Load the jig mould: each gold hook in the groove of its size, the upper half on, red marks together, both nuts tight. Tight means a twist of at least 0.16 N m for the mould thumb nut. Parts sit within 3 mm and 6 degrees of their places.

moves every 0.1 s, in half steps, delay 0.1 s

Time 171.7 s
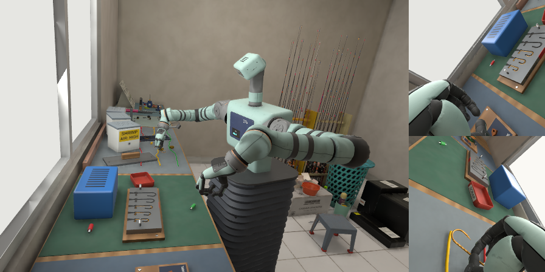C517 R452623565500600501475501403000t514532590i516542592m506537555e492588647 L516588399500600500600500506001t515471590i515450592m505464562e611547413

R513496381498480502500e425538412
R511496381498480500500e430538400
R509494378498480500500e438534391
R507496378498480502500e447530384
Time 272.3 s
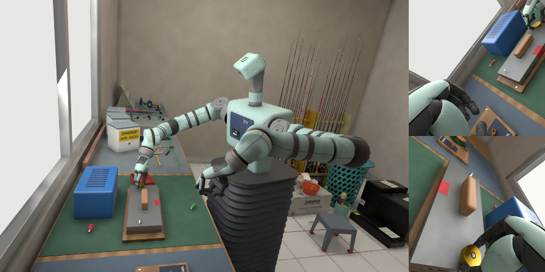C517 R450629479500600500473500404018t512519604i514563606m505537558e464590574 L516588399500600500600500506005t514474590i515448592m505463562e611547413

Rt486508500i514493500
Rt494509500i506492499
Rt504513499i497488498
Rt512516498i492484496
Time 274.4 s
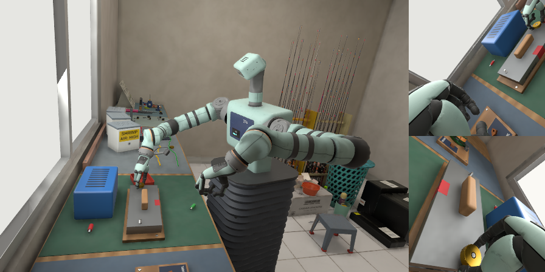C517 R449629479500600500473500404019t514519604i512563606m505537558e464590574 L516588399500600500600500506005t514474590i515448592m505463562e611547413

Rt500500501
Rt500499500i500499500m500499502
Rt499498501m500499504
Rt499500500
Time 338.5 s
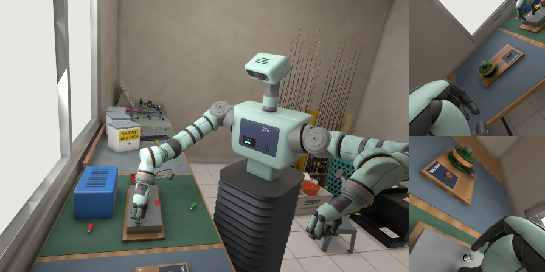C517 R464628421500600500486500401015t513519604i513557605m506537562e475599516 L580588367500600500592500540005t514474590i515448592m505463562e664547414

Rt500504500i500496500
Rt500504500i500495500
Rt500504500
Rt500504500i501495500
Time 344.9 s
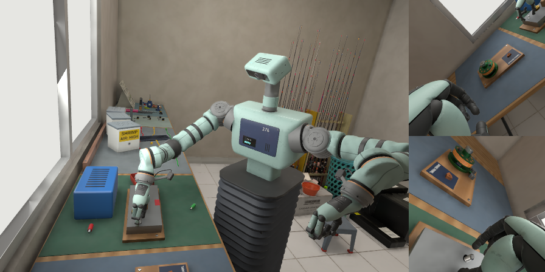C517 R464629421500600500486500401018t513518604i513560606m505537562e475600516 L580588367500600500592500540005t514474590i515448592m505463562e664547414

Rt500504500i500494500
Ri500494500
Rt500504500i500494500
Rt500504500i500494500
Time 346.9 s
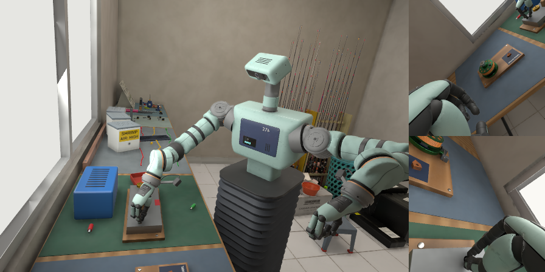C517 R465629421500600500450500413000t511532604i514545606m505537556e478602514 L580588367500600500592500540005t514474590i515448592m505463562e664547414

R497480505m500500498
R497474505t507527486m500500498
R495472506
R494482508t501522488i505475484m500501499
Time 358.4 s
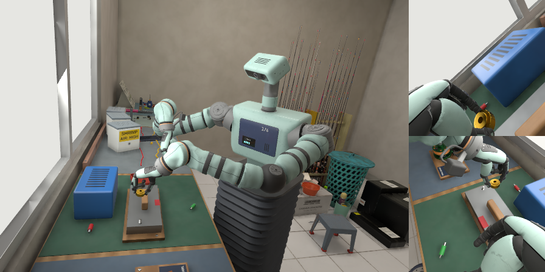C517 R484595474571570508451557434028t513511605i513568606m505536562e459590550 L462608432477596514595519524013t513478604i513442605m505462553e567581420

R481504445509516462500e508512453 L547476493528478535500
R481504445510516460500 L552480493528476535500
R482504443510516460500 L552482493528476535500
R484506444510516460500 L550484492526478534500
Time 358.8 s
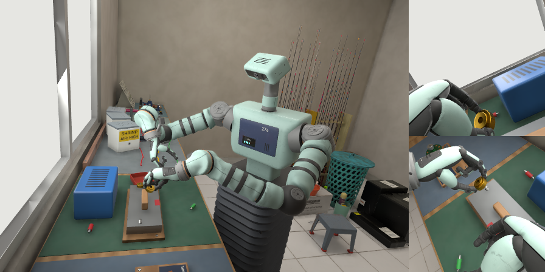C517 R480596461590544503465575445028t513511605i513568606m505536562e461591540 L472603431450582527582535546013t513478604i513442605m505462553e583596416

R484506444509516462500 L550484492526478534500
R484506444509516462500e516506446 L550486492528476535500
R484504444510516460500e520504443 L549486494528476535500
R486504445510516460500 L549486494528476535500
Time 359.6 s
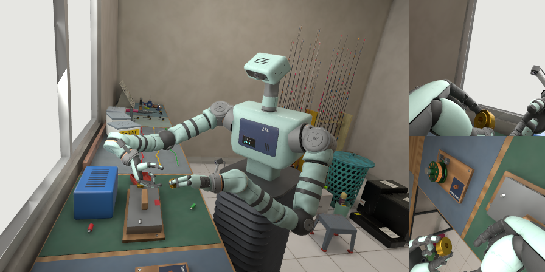C517 R475597435598487484506592462028t513511605i513568606m505536562e468590516 L492595427409533525537539584013t513478604i513442605m505462553e604627442

R554488459 L539488496519484526500e523526555
R553488476 L535488496512488517500e519516531
R543490489 L527490499507494510500e515506509
R533492495 L513492500
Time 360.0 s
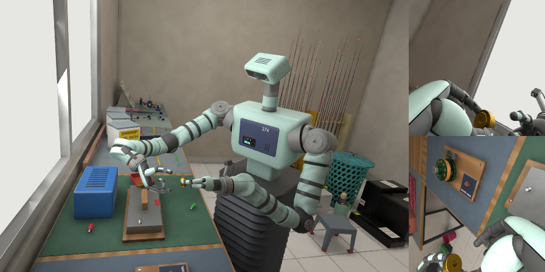C517 R486595428597483482509592462028t513511605i513568606m505536562e471593513 L499593426403518519524535591013t513478604i513442605m505462553e610631449

R523492498
R513494500
hold
hold
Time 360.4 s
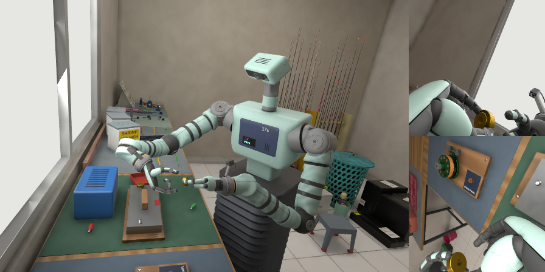C517 R489594428597483482509592462028t513511605i513568606m505536562e472594514 L499592426403517519524535591013t513478604i513442605m505462553e610631449

hold
hold
hold
R501498503 L501498503t502487497
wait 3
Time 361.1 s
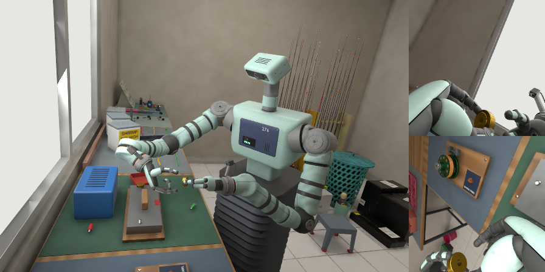C517 R489594428597483482509592462028t513511605i513568606m505536562e472594514 L499593426403517519524535591013t513478605i513443605m505462553e610631450

R513492500
R526490497
R530490496
R528490497
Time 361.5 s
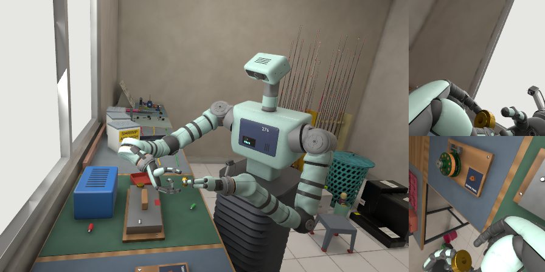C517 R493593427597483482509592462028t513511605i513568606m505536562e473595514 L499593426403517519524535591013t513478605i513443605m505462553e610631450

R521492499
R514494498
R509496500
hold
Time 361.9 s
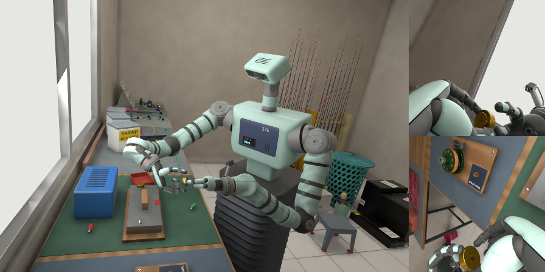C517 R496593426597483482509592462028t513511605i513568606m505536562e473596514 L499593426403517519524535591013t513478605i513443605m505462553e610631450

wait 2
Rt500506500i500495500
hold
R504498502i500495500
Rt500504500i500493500
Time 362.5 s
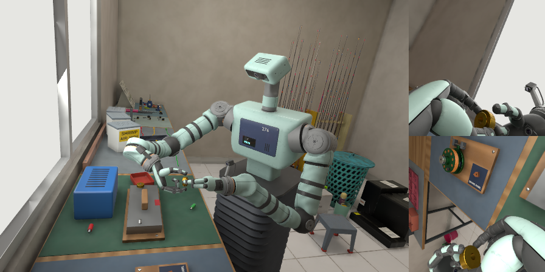C517 R496593426597483482509592462021t513516605i513563606m505536562e473596514 L499593426403517519524535591013t513478605i513443605m505462553e610631450

Rt500504500i500493500
Rt500504500i500493500
Rt500504500i500493500
Rt500502500i500498499
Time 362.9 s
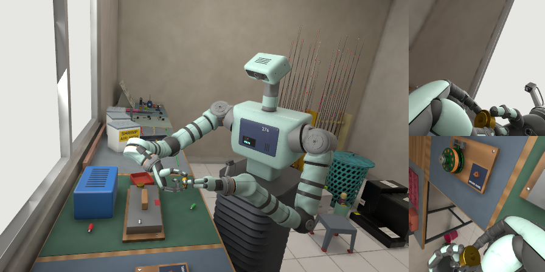C517 R496593426597483482509592462014t513520605i513557606m505536562e473596514 L499592426403517519524535591013t513478605i513443605m505462553e610631450

Rt500505499i501493498
Rt501510497i502488496m500500498
Rt501514496i502484495m500500497
hold
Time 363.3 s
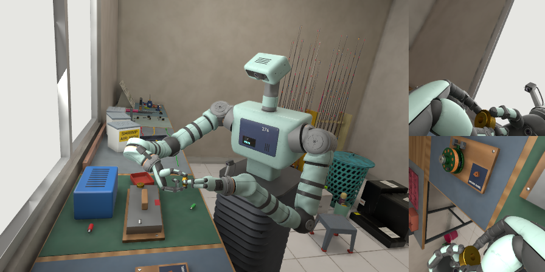C517 R496593426597483482509592462013t513521604i513556605m505536560e473596514 L499592426403517519524535591013t513478605i514442605m505462553e610631450

Rm500500497
hold
Rm500500497
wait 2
Rm500500498 Lt500493499i500507499
Lt499500500i500501500
Lt500501500i500499500
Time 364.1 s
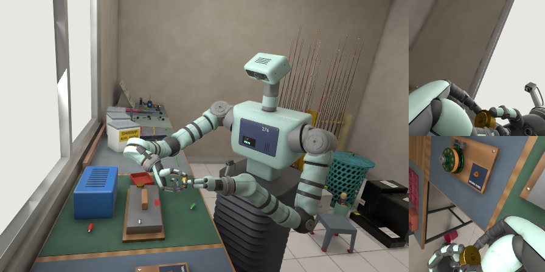C517 R496593426597483482509592462013t513521604i512556605m505537555e473596514 L499592426403517519524535591014t513479605i513442605m505462553e610631450

Rm500501498 Lt500501500i500498500
Lt500502500i500498500
Lt500503500i500497500
Lt500509500i500493500m500501504
Lt500508500i500495500m500502506
Lm500502506
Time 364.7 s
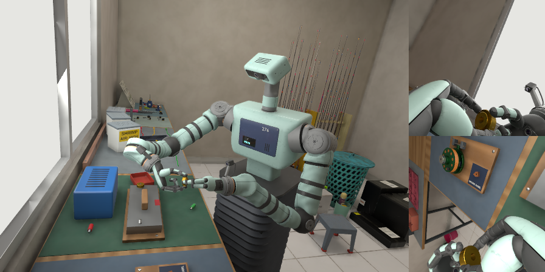C517 R496593426597483482509592462013t513521604i512556605m505538553e473596514 L499593426403517519524535591023t513485605i513436605m505463555e610631450

Lt500502500i500499500m500500505
Lm500499504
hold
Lm500500502
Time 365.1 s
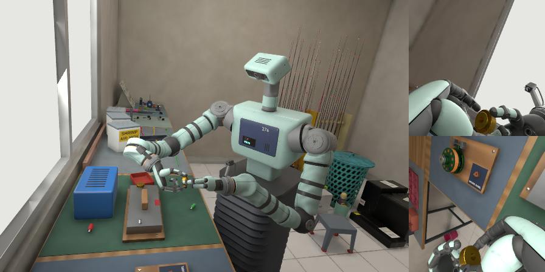C517 R496593426597483482509592462013t513521604i512556605m505538553e473596514 L499592426403517519524535591027t513488605i513434605m505463561e610631450

hold
hold
R489498504 L512494499
R477500507498498499500 L526492497498500499500
R468502507490492507500 L539490492494504495500
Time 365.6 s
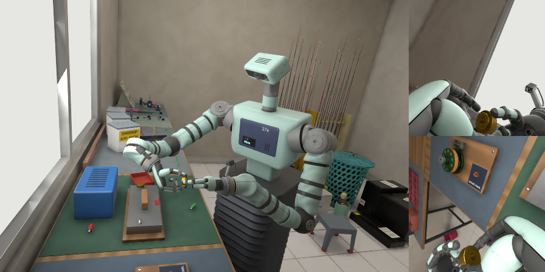C517 R494593427597483482509592462013t513521604i512556605m505538553e473595514 L501592426403517519524535591027t513488605i513434605m505464562e612631449

R463502505482484516500 L547490489490510489500
R467500500476476524500 L539492487482518481500
R478500496470470530500 L527492488474524475500
R482500496468468531500 L520494490473526472500
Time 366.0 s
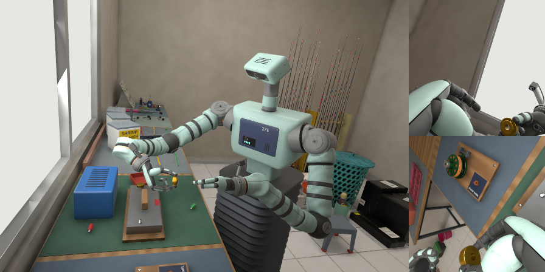C517 R486595428600495498503586449013t513521604i512556605m505538553e473587507 L509591423408530526537541583027t513488605i513434605m505464562e624621430

R482500496466468531500 L518496489472526469500
R482500496466468531500 L516496490472526469500
R484500497468468531500 L516496490471526471500e525370412
R484500497468468531500 L514498489471526471500
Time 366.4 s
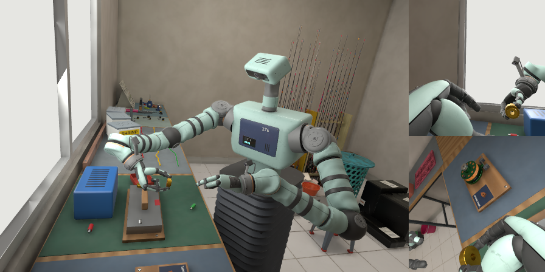C517 R482596427596520521500571429013t513521604i512556605m505538553e475578499 L513592421424556533561546564027t513488605i513434605m505464562e631597409

R485502495466468531500 L513500486474526470500
R485502495466468531500 L512500488474528470500
R486502496468468531500 L512500488471526471500
R487502499468468531500 L512500488471526471500
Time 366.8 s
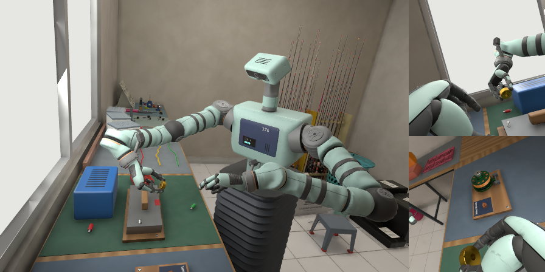C517 R477599425581548534506551414013t513521604i512556605m505538553e479568493 L516594417445577532582541540027t513488605i513434605m505464562e632570399

R487502499466468531500 L510500489474526470500
R487502499466468531500 L509500491472526469500
R488502501466468531500 L510502493472526469500
R488504501466468531500 L510504493472526469500
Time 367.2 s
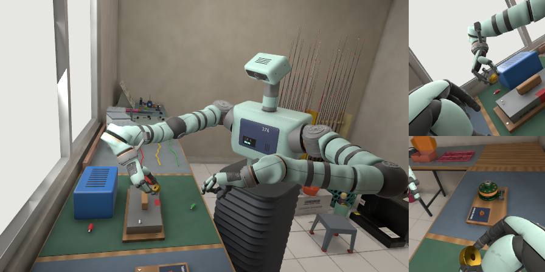C517 R473601423558574536518531407013t513521604i512556605m505538553e478569493 L519595414469593522595528516027t513488605i513434605m505464562e627555397

R488506501466468531500t500513497 L510504493471526471500
R490508502467468529500 L510502492475524473500
R490508502469468530500 L510504493478522476500
R490510502469468530500 L510504492483516483500
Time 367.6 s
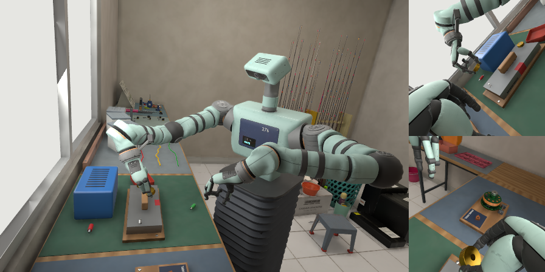C517 R469604422530592525536513408013t512521604i512556605m505538553e476576497 L522597411493599507599508494027t513488605i513434605m505464562e621551397

R492512503467470529500 L510502492490508489500
R490520502467470529500 L506500496494504493500
R488530501470472526500
R491544500483482514500
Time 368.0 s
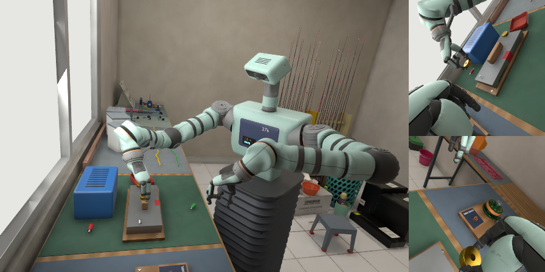C517 R466608421505600505555502417013t512521604i512556605m505538553e475585503 L524598409500600500599500487027t513488605i513434605m505464562e620550397

R493552501496494505500
R497542501
R501526503
hold
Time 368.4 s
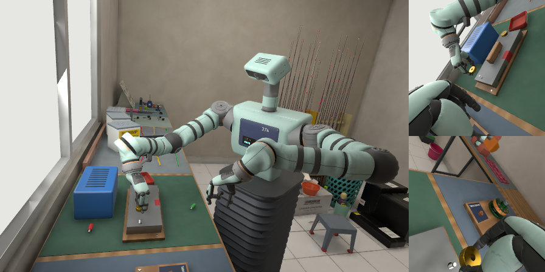C517 R464619421500600501560501420013t512521604i512556605m505538553e477588503 L524598409500600500599500487027t513488605i513434605m505464562e620550397

hold
R501496503
hold
hold
R501510503
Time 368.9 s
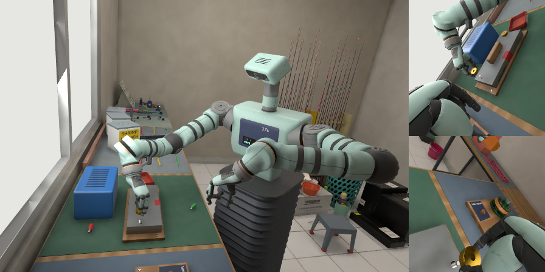C517 R464620421500600501559501420013t512521604i512556605m505538553e477588503 L524598409500600500599500487027t513488605i513434605m505464562e620550397

R503520503
R503520503
R502514501
R501506503
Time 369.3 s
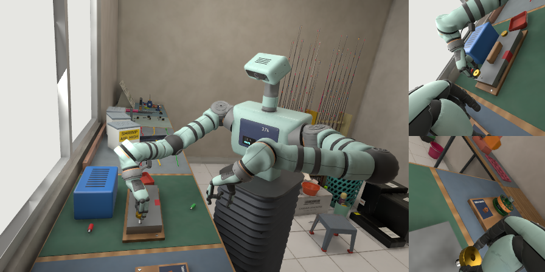C517 R464624421500600501559501420013t512521604i512556605m505538553e478590503 L524598409500600500599500487027t513488605i513434605m505464562e620550397

hold
hold
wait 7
R503498503
R503500503
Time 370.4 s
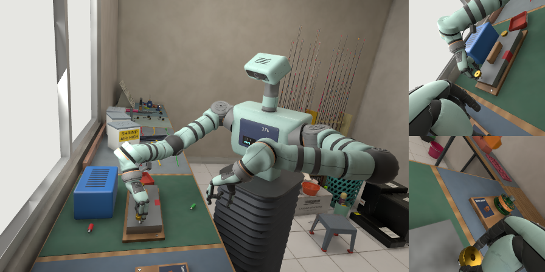C517 R464625421500600501559501420013t512521604i512556605m505538553e478590503 L524598409500600500599500487027t513488605i513434605m505464562e620550397

R501502503
R500502504
hold
R501498503
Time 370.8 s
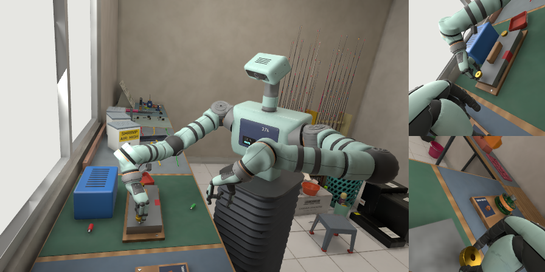C517 R464626421500600501559501420013t512521604i512556605m505538553e478591503 L524598409500600500599500487027t513488605i513434605m505464562e620550397

hold
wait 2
Rt502514496i502486496
R503498503
R503500503
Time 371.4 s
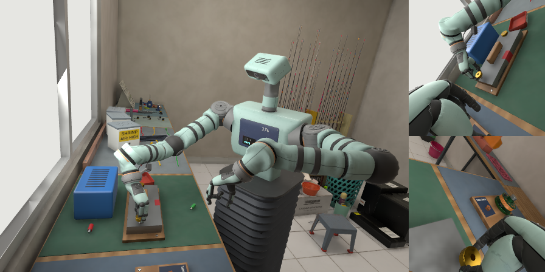C517 R464626421500600501559501420013t512521604i512556605m505538553e478591503 L524598409500600500599500487027t513488605i513434605m505464562e620550397

R501502503
R500502504
R502500505
hold
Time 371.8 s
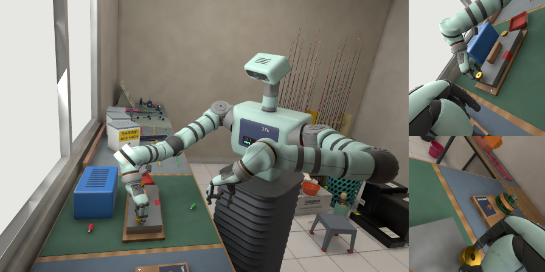C517 R464627421500600501559501420013t513521604i512556605m505538553e478591504 L524598409500600500599500487027t513488605i513434605m505464562e620550397

R501498503
hold
hold
hold
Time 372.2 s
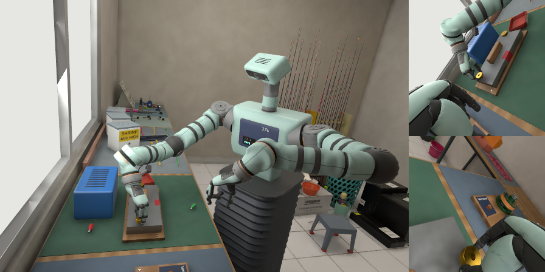C517 R464628421500600501559501420013t513521604i512556605m505538553e478591503 L524598409500600500599500487027t513488605i513434605m505464562e620550397

R503496503500526500500 L501498503
R503496503500552500500
R500496504497560501500
R501498503497560501500e508534526
